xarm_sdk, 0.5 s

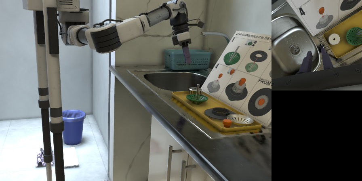R 648 -307 994, 26 -15 -95, -48 -88 1, 26. Base. Camera -88 -1278 1196, 43 86 -28, 90 -44 4
arm.set_servo_cartesian([647.7, -306.7, 994.2, 179.5, -17.6, -28.6])
arm.set_gripper_position(201)
base.move(0.0, 0.0, 0.0)

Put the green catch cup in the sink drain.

arm.set_servo_cartesian([598.7, -423.2, 985.0, 179.3, -18.5, -32.3])
base.move(0.1, 0.0, 0.0)
